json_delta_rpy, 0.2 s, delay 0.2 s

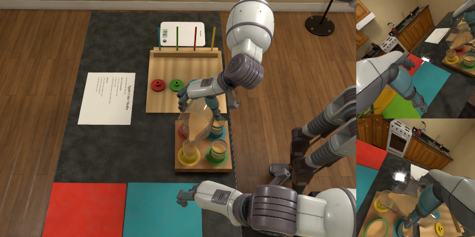R 658 275 206, 0 3 -100, 97 -23 -1, 104, tips 22 -10 153, 30 115 155, 6 113 155. L 598 639 296, -1 -1 -100, -95 32 0, 119, tips 21 14 152, 30 -130 154, 6 -130 154. Base. Camera 660 901 1125, 6 -54 -84, -99 -12 1

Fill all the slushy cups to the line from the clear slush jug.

{"right": {"position": {"x": -0.5, "y": -1.9, "z": -0.8}, "rotation": {"roll": 1.3, "pitch": -0.6, "yaw": 0.0}, "grip": 0.74}}
